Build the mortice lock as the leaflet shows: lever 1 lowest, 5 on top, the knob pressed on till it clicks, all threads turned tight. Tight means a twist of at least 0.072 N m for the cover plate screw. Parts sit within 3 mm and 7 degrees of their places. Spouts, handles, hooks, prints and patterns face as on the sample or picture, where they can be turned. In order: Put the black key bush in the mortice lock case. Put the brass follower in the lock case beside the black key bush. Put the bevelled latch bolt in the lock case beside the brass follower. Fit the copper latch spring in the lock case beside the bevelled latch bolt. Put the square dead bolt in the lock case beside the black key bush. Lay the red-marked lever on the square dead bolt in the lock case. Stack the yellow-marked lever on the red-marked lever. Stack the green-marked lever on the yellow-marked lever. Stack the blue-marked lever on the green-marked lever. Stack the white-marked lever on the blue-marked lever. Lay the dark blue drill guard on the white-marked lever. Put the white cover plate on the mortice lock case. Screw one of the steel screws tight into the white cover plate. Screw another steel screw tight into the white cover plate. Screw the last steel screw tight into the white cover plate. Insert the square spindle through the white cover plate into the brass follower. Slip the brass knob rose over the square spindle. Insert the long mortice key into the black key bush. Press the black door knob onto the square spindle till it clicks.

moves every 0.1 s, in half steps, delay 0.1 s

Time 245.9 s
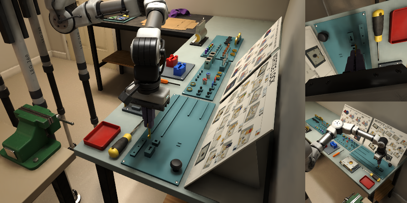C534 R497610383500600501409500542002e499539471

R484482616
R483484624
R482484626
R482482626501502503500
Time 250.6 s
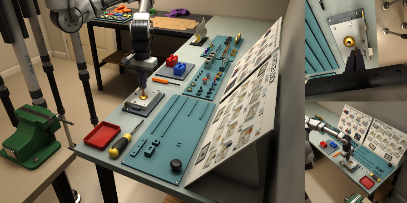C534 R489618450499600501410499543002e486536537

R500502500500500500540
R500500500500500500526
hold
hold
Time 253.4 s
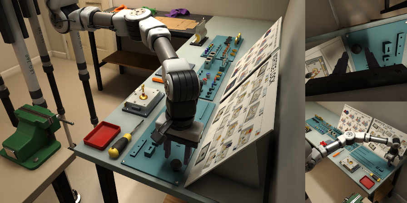C534 R517622359499600502410498543044e491552444

hold
R498508499
R498518499498500499500
R498526499
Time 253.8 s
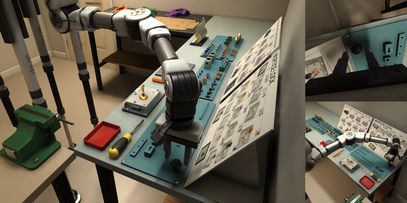C534 R516623359500600502410499543044e491553444

R500528500
R500524500
R500516500
R500508500
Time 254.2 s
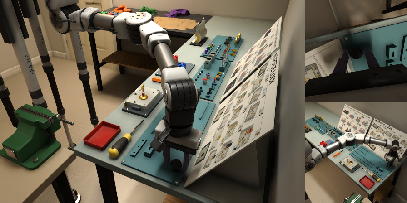C534 R516629359500600501410499543044e491555444

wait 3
R500500500500500500460
R500500500500500500460
R500500500500500500460
hold
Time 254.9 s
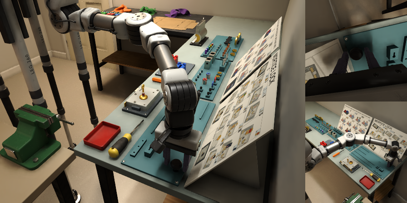C534 R516629359500600501410499543044e491556444

R500500500500500500460
hold
R498494506
R497486514
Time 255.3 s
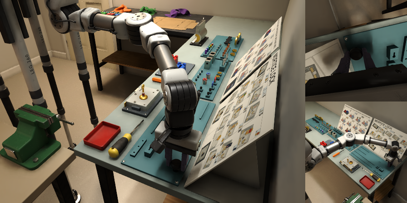C534 R516629359500600501410499543032e491556444

R491476529
R483474549
R476472574
R468474597
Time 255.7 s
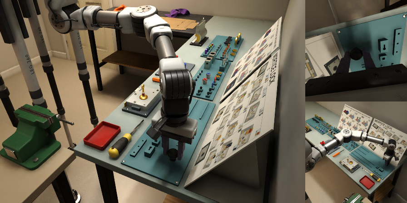C534 R514625367500600501410500543032e495552452

R462474612
R460474617
R461474620
R461474620
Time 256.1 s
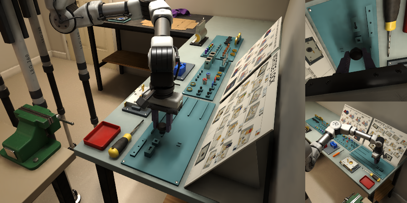C534 R506619391500600500410500543032e501544477

R458474621e492474617
R458476621
R461476620
R462476616
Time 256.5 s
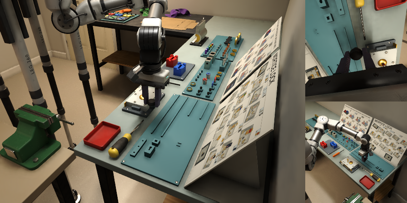C534 R498613416500600500410500543032e500538503

R464480606
R467488592
R476498570
R487508544
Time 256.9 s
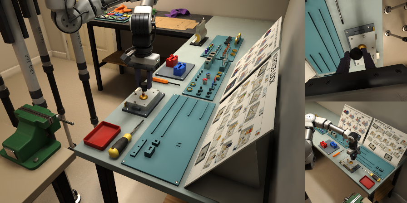C534 R491609438500600500410500543032e492533526

R493520523502500501500
R497532507
R500528500
hold
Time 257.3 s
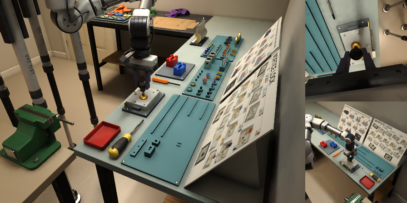C534 R490614442500600501410499543032e490534531

hold
hold
R502500501
R502502501
R502506501
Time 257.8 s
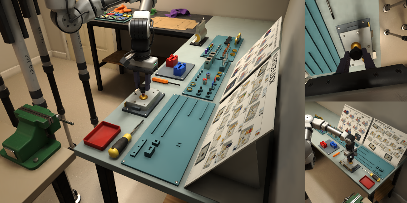C534 R490615442500600501410499543032e490535531

R500508500
R500508500
R500508500
R500510500
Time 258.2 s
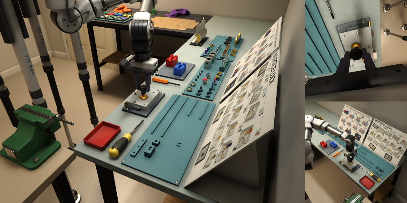C534 R490616442500600501410499543032e490536531

R500512500
R500512500
R500510500
R502506501
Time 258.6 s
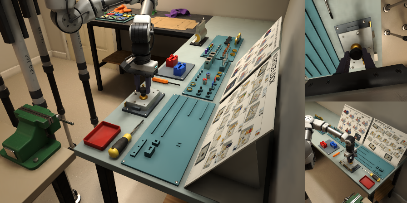C534 R490619442499600501410499543032e491537530

hold
hold
R500508500
R500512500
R500518500
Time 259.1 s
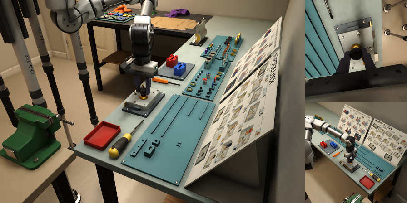C534 R490619442500600501410499543032e491537530

R500524500
R499528502
R502530501
hold
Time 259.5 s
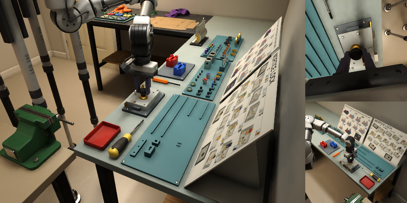C534 R490619442500600500410500543032e491538530

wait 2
R502526501
R502522501
R502516501
R502510501
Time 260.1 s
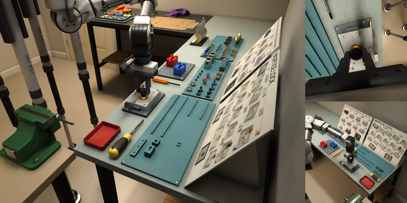C534 R490619442500600501410499543032e491538530

R502504501
R502502501
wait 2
R502500501500500500538
hold
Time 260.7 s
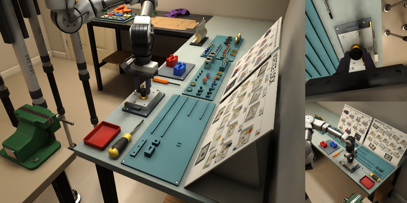C534 R490619442499600501410499543032e491537530

hold
hold
hold
hold
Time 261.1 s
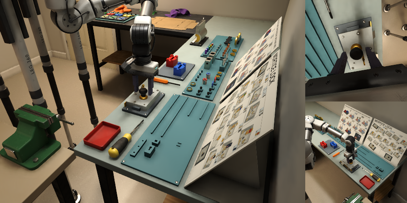C534 R490619442499600500410499543058e491538530

hold
hold
R500490500
R498472499
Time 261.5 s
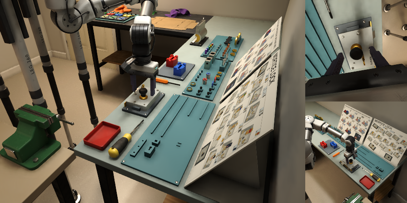C534 R490619442499600501410499543070e491537530

R497446501
R494420500
R485408501
R476410502
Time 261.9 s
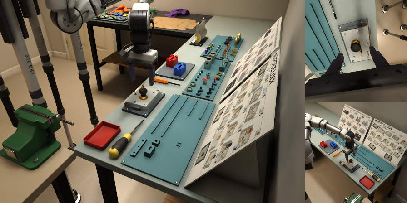C534 R489605442499600500410499543070e488532532

R471424502e487478506
R474446501e500508504
R483470500e507522503
R494488500
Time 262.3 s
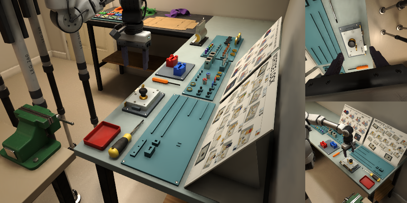C534 R484591443499600500410499543070e486527533

hold
hold
hold
hold
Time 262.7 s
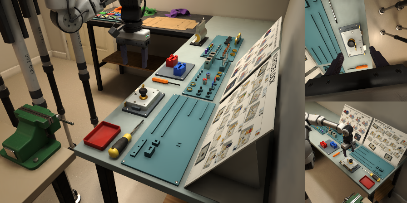C534 R484590443499600500410499543070e486529533

hold
hold
hold
hold
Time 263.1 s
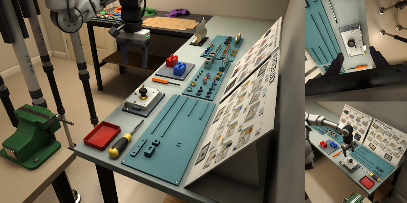C534 R484590443499600500410499543070e486529533

done
